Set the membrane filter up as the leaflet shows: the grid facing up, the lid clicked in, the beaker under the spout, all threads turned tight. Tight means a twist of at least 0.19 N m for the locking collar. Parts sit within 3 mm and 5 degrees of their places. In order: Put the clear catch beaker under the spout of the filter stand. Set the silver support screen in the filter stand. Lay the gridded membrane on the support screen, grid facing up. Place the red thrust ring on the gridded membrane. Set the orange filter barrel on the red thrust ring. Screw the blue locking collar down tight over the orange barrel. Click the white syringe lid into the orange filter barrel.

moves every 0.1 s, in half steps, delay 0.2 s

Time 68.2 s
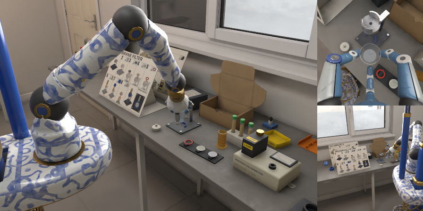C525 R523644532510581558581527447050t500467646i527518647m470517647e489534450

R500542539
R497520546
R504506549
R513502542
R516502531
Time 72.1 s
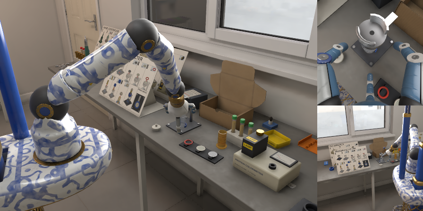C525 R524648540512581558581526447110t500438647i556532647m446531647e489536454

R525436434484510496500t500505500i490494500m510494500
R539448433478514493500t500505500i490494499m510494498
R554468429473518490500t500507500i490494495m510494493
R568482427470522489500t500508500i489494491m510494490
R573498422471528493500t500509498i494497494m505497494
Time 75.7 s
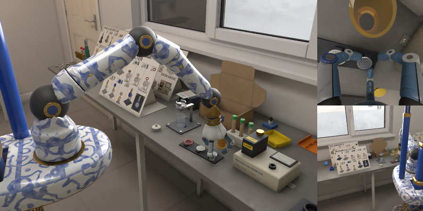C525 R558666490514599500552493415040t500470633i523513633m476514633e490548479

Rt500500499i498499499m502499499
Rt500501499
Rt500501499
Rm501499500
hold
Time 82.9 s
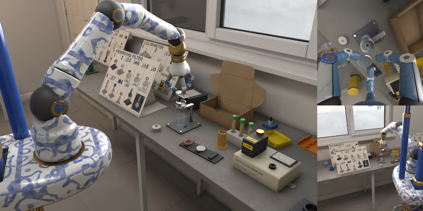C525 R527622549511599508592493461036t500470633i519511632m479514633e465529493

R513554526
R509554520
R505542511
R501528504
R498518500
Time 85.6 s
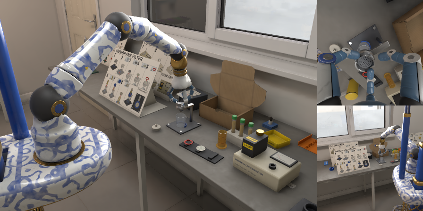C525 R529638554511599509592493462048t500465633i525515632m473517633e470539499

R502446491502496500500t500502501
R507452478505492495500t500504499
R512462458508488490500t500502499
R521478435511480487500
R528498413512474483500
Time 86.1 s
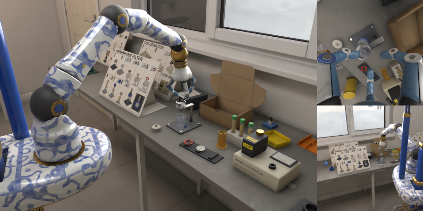C525 R531626550514598513594491467052t500466635i529517635m471517635e467531492

R528520400508474483500
R527540396499476488500
R524560397491476496500
R522576398484476504500
R518582407484476510500
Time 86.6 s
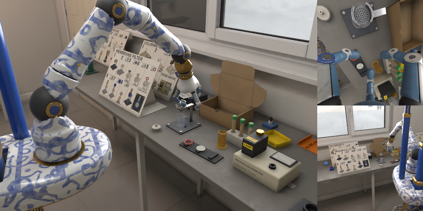C525 R538633525521596520598481489052t500466635i529517635m471517635e471524476

R515580422486474518500
R509572444490478517500
R506562467495486512500
R501542487497494505500
R500520494499498502500
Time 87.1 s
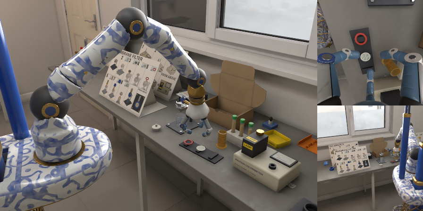C525 R541653507506599513599492510052t500466635i529517635m471517635e485535470

hold
hold
hold
hold
R508512498
R517528494
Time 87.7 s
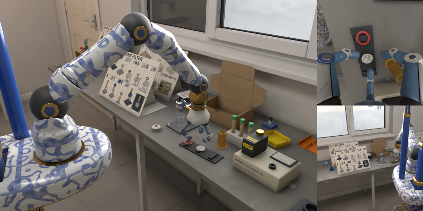C525 R541655506505599513599493511052t500466635i529517635m471517635e487537470

R519538493
R515538494500502498500
R507532496
R502524500
hold
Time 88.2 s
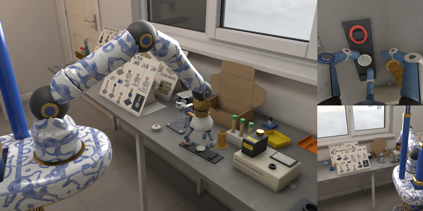C525 R545664505506599512599493510052t500466635i529517635m471517635e491544471

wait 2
R500500500
Rt500502498i498499498m502498498
Rt500508497i493496497m504497497
Rt500505498i496498498m504497498
Ri497499499m503498499
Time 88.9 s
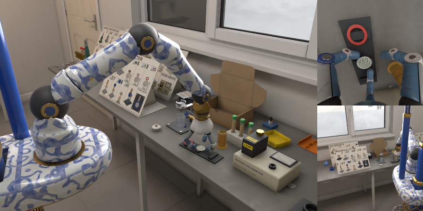C525 R545665505506599512599493510047t500468634i527515634m473516633e491545471

Ri496498500m504498500
Rm504498500
Rt500501500
Rt500502499i497498499m503497499
hold
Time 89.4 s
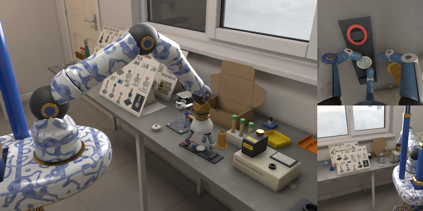C525 R545665505506599512599493510038t500470633i521513633m477514633e491545471

hold
R500488500
R500478500
R498468500
R499458502
R496442509500504500500
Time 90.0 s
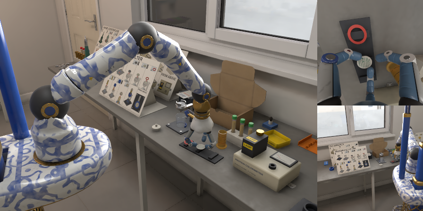C525 R545662505506599512599493510037t500470633i519511632m477514633e490542471

R493424520500508502500
R485410539500516502500
R479400557498524500500
R473398573498528500500
R471402580500530500500
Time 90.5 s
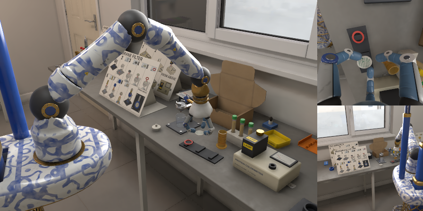C525 R543644511507599512600493501037t500470633i519511632m477514633e480531474

R468408584502528500500
R464418585502526500500
R462436588502524500500
R463462583500522500500
R469488572500520500500
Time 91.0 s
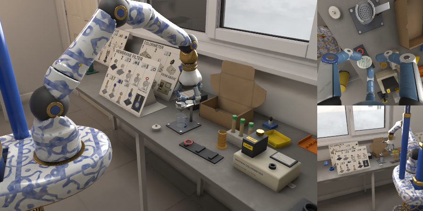C525 R534620532510599510597493476037t500470633i519511632m477514633e467524483

R473510558500516502500
R485528539500510502500
R493534520500506500500
R496524507
hold
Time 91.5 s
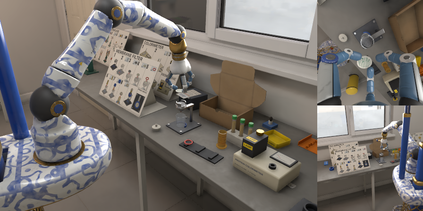C525 R527621548510599508592493462037t500470633i519511632m477514633e465529492

hold
hold
R507516511
R512532522
R514544532
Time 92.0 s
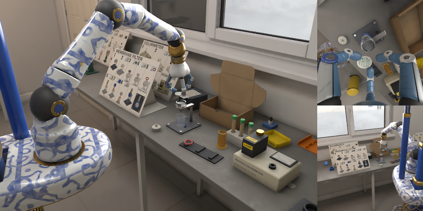C525 R527623548511599509592493462037t500470633i519511632m477514633e466530493

R512546530
R507540519
R504532507
R500524500
R500516498
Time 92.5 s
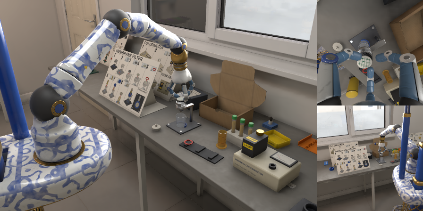C525 R530634555511599508592493462037t500470633i519511632m477514633e470539498

R500512500
R500510500
hold
hold
hold
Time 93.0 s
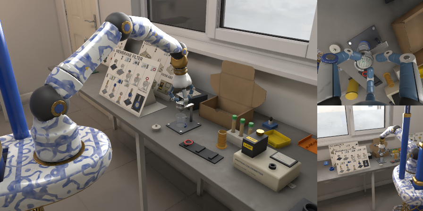C525 R530638555511599509592493462037t500470633i519511632m477514633e470540499

Rt500501500m501498500
Rt500501500m501500500
Rt500499500i501501500m499501500
Rt500498500i502501500m498501500
Rt500497500i503502500m497502500
Rt500497500i507504500m496502499
Rt500499499
hold
Rm499500500
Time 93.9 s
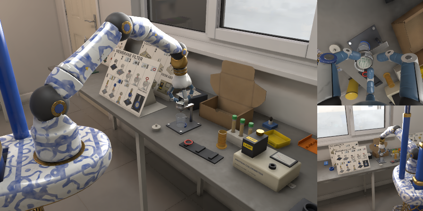C525 R530638555511599509592493462045t500467633i524514632m474516633e470540499

Rt500501500
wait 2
R500482500t500498503i503501503m497501503
R500462498
R499452494502500500500t500498502
R501452487504502499500
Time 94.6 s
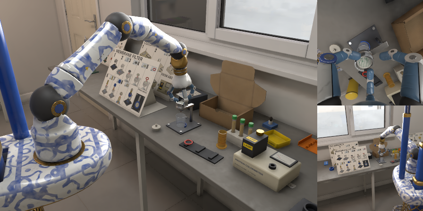C525 R530635555511599509592493462050t500467634i528516634m471517634e469538498

R502458468505506497500
R505468447509510494500
R506484426513514493500
R507502412513516493500
R508522409507516496500
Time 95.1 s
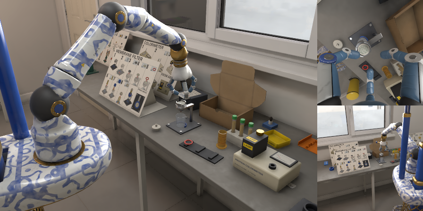C525 R531625547515598514590492457053t500466635i530517635m470517635e465527489

R508542418498516500500
R511568427493522506500
R511586437490526509500e536532512
R510592450490528509500
R508586465490526509500
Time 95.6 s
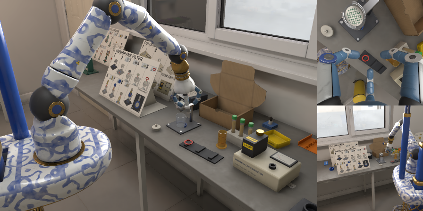C525 R533636525518598512581493442053t500466635i530517635m470517635e469526484

R503572481493518506500
R503552489497510503500
R500528494
R500508498500502500500
hold
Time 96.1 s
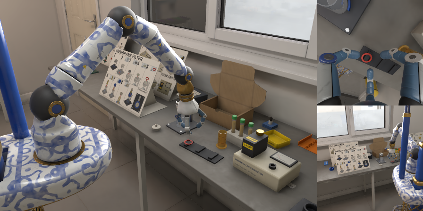C525 R535655518513599504570493429053t500466635i530517635m470517635e475535489

hold
R502514491
R504530483
R503540481
R502540485
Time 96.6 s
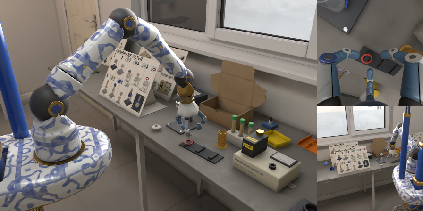C525 R535657517513599504570493429053t500466635i530517635m470517635e477537489

R502532491
R501524498
R500512500
hold
hold
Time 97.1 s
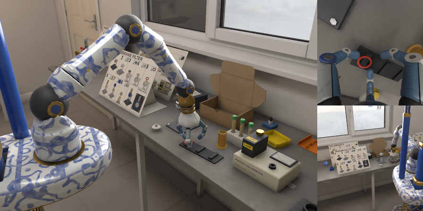C525 R535666514513599504570493429053t500466635i530517635m470517635e480541489

Rt500504497i497499497m503498497
Rt500506497i495498497m504497497
Rm504497498
Ri496498500m504498500
Ri496497500m505498500
Ri496497500m504498500
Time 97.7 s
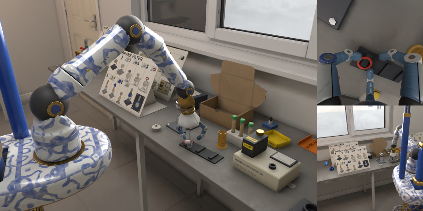C525 R535665514513599504570493429043t500471632i526515632m474515633e480541489

Rt500503500i500499500m501499499
Rt500504499i500500499m501499499
hold
Rm501498499
Rm501497499
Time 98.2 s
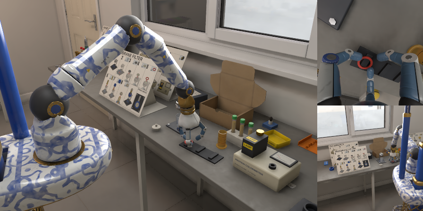C525 R535665514513599504570493429038t500472633i523513632m476515633e480541489

hold
hold
R500488500
R500476500
R500464500
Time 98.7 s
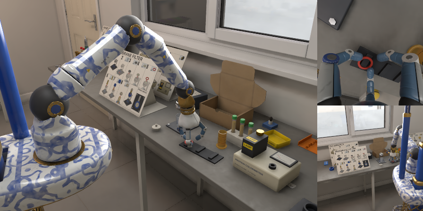C525 R535665514513599504570493429038t500473633i522513632m476515633e480541489

R499454502498500500500
R499432513498496500500
R496412524500490500500
R493396539500484500500
R491386554499478502500
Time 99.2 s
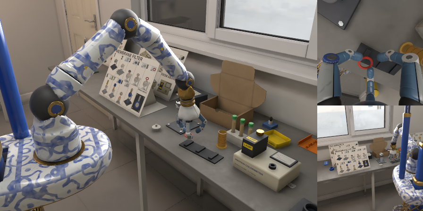C525 R535652516513599503572493431038t500473633i522513632m476515633e474532487

R488386567499474502500
R484390576500472500500
R481412579501474498500
R480438577502478500500
R481472571500480500500
